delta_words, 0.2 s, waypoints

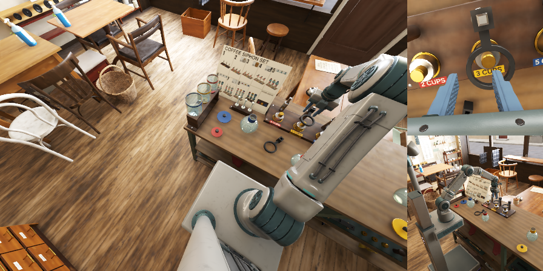R 581 603 449, 1 100 0, 79 -1 -61, 42. Base. Camera 1520, 0 89 45, 100 0 0

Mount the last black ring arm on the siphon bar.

R left 40 down 13 near 34 cw 7 B500500500
